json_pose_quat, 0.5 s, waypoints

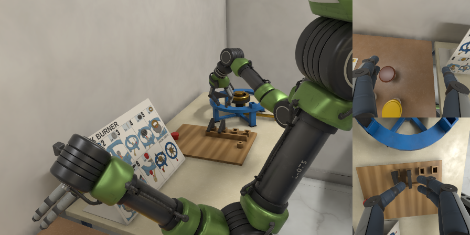R 566 -496 167, -4 -18 -98, -100 -6 5, 23, tips 0 -21 145, 12 20 146, -12 20 147. L 591 400 286, 67 0 -74, 0 -100 0, 126, tips 0 75 145, 12 -74 147, -12 -74 147. Base. Camera 75 784 719, 46 -79 -41, -88 -47 -8
{"right": {"position": [0.566, -0.496, 0.167], "rotation": [0.082, 0.725, -0.682, 0.048], "gripper": 0.023, "thumb": [0.000, -0.021, 0.145], "index": [0.012, 0.020, 0.146], "middle": [-0.012, 0.020, 0.147]}, "left": {"position": [0.591, 0.400, 0.286], "rotation": [0.001, -0.934, 0.000, -0.358], "gripper": 0.126, "thumb": [0.000, 0.075, 0.145], "index": [0.012, -0.074, 0.147], "middle": [-0.012, -0.074, 0.147]}, "base": [0.000, 0.000, 0.000]}

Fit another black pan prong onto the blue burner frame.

{"right": {"position": [0.567, -0.496, 0.067], "rotation": [0.079, 0.722, -0.686, 0.045]}}
